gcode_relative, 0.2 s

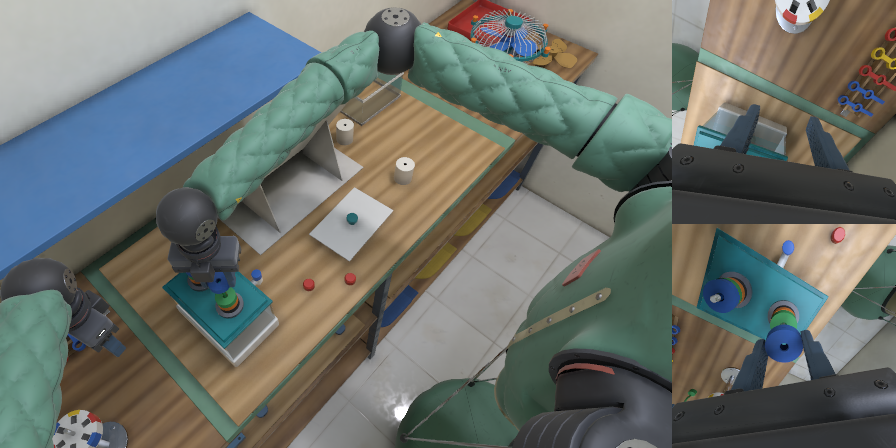R 684 246 270, 0 0 -100, -81 -58 0, 40. L 778 447 252, 0 0 -100, 99 11 0, 57. Base. Camera 278 432 1021, 33 -46 -82, -82 -57 0

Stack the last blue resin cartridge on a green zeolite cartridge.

T1 G91 G1 X-0.8 Y-0.1 Z-1.5 A0.0 B0.0 C0.0 S31.2
